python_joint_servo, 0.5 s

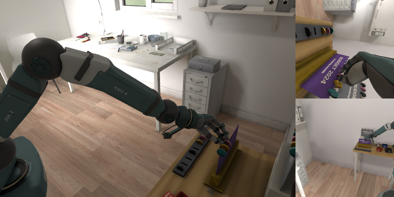R joints 26 35 96 -12 -66, 685 -334 158, 28 -75 -60, 94 35 -1, 8, tips 14 35 125, 20 59 126, 4 59 125. Torso joints 522. Base. Camera 193 -616 659, 48 70 -52, 80 -59 -5
arm.servo_j([0.456, 0.610, 1.675, -0.204, -1.151])
arm.gripper.move(0.008)
arm.move_thumb(0.014, 0.035, 0.125)
arm.move_index(0.020, 0.059, 0.126)
arm.move_middle(0.004, 0.059, 0.125)
torso.move(0.522)
base.move(0.000, 0.000, 0.000)

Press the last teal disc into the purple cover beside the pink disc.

arm.servo_j([0.353, 0.655, 1.503, 0.110, -0.873])
arm.gripper.move(0.012)
arm.move_thumb(0.014, 0.033, 0.124)
arm.move_index(0.020, 0.060, 0.126)
arm.move_middle(0.004, 0.060, 0.125)
base.move(0.000, 0.000, 0.001)
